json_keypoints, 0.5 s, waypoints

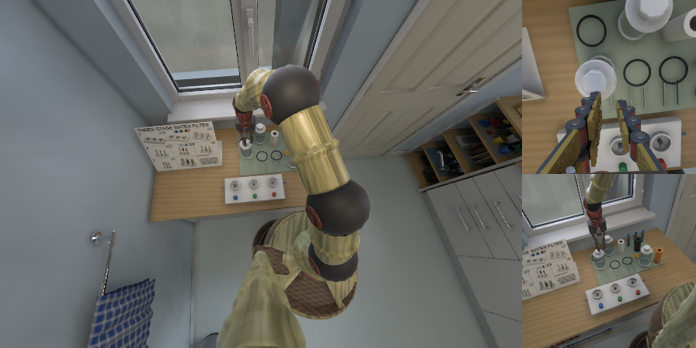R 526 380 228, 0 -1 -100, 21 -98 1, 20. Camera 33 209 1059, 35 7 -93, 20 -98 0
{"arm": {"points": [526.6, 380.8, 347.6, 522.1, 399.2, 227.4, 530.6, 360.3, 227.7]}}

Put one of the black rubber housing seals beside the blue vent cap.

{"arm": {"points": [616.5, 459.8, 348.0, 612.5, 479.4, 228.0, 620.1, 440.3, 228.0]}}
